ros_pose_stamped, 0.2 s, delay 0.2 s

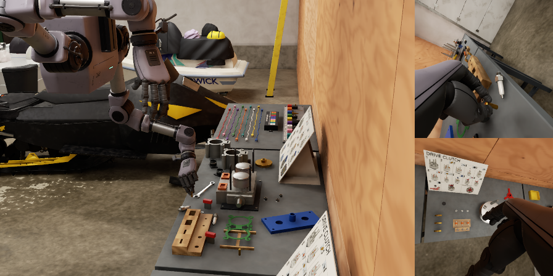R 375 -457 1452, -40 23 -89, 71 -54 -46, 96, tips 15 -12 123, 26 105 124, 5 106 125, -16 106 122, -40 102 103. L 324 230 862, 36 -21 -91, 15 98 -16, 0, tips 15 -37 124, 21 -55 126, 5 -44 66, -12 -41 59, -27 -39 54. Base. Camera 721 -1566 1753, -17 93 -33, 99 17 -2
right_pose: {position: {x: 0.3751, y: -0.4574, z: 1.4518}, orientation: {x: -0.867, y: -0.437, z: 0.130, w: 0.198}}
right_gripper: {position: 0.0960}
right_thumb: {thumb_x: 0.0150, thumb_y: -0.0121, thumb_z: 0.1231}
right_index: {index_x: 0.0259, index_y: 0.1054, index_z: 0.1244}
right_middle: {middle_x: 0.0050, middle_y: 0.1063, middle_z: 0.1253}
right_ring: {ring_x: -0.0161, ring_y: 0.1062, ring_z: 0.1217}
right_little: {little_x: -0.0397, little_y: 0.1020, little_z: 0.1032}
left_pose: {position: {x: 0.3244, y: 0.2296, z: 0.8620}, orientation: {x: 0.059, y: 0.975, z: -0.095, w: 0.193}}
left_gripper: {position: 0.0000}
left_thumb: {thumb_x: 0.0147, thumb_y: -0.0369, thumb_z: 0.1239}
left_index: {index_x: 0.0211, index_y: -0.0547, index_z: 0.1260}
left_middle: {middle_x: 0.0050, middle_y: -0.0438, middle_z: 0.0660}
left_ring: {ring_x: -0.0116, ring_y: -0.0414, ring_z: 0.0587}
left_little: {little_x: -0.0274, little_y: -0.0386, little_z: 0.0536}
base: {forward: 0.0000, left: 0.0000, turn_left: 0.000}

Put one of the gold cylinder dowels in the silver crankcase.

right_pose: {position: {x: 0.3766, y: -0.4560, z: 1.4516}, orientation: {x: -0.867, y: -0.438, z: 0.129, w: 0.199}}
right_thumb: {thumb_x: 0.0150, thumb_y: -0.0120, thumb_z: 0.1231}
left_pose: {position: {x: 0.3272, y: 0.2321, z: 0.8630}, orientation: {x: 0.060, y: 0.975, z: -0.094, w: 0.194}}
left_thumb: {thumb_x: 0.0162, thumb_y: -0.0414, thumb_z: 0.1227}
left_index: {index_x: 0.0200, index_y: -0.0494, index_z: 0.1242}
left_middle: {middle_x: 0.0050, middle_y: -0.0439, middle_z: 0.0664}
left_ring: {ring_x: -0.0115, ring_y: -0.0415, ring_z: 0.0587}
left_little: {little_x: -0.0271, little_y: -0.0381, little_z: 0.0540}
base: {forward: 0.0482, left: 0.0427, turn_left: 0.008}
